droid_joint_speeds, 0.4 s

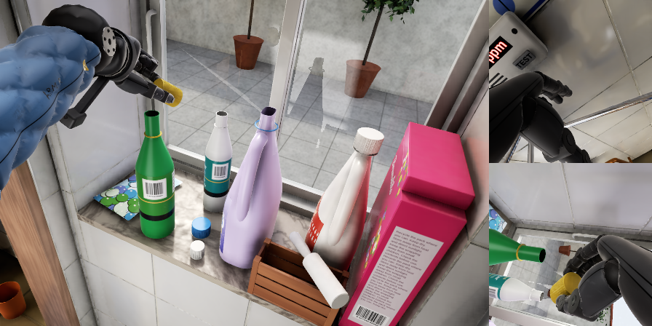R joints -57 70 62 128 77 -36 -56, 425 -460 394, 71 -35 -61, 48 87 6, 28, tips 17 25 123, 25 68 125, 6 69 124, -14 42 56. L joints 84 53 -56 117 67 -98 55, 478 250 477, 0 0 -100, -100 0 0, 96, tips 17 13 122, 29 -106 123, 6 -107 125, -18 -107 121. Torso joints 606. Camera -23 -793 630, 78 28 -56, 40 -91 11

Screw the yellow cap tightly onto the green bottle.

[0.47, 0.74, -0.49, -0.73, 1.16, -0.49, 0.75, 0.86, 0.000, 0.000, 0.000, 0.000, 0.000, 0.000, 0.000, 0.000, 0.000, 0.000, 0.000, 0.000, 0.00, 0.01, 0.00, 0.01, 0.00, 0.00, 0.01, 0.00, 0.000, 0.000, 0.000, 0.000, 0.000, 0.000, 0.000, 0.000, 0.000, 0.000, 0.000, 0.000, 0.000]
